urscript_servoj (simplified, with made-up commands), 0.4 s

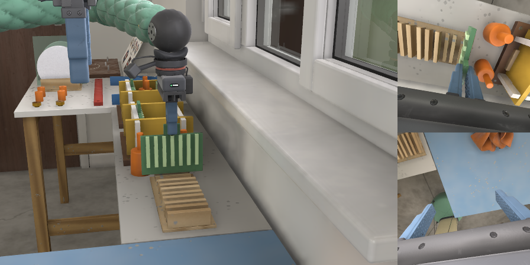R joints -15 126 23 118 122 -78 37, 617 -408 338, 0 0 -100, 0 -100 0, 110. L joints 96 25 -96 97 -86 85 71, 778 -22 126, 0 0 -100, 0 100 0, 7. Torso joints 558. Base. Camera 650 -1039 445, 17 94 -31, 98 -18 0
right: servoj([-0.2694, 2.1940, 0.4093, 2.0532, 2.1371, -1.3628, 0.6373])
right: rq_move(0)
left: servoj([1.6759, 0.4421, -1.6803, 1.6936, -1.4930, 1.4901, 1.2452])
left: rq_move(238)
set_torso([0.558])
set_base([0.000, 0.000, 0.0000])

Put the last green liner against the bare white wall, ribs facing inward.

left: servoj([1.7403, 0.4682, -1.6227, 1.6865, -1.4226, 1.5750, 1.0979])
left: rq_move(255)
set_base([0.000, 0.000, 0.0001])
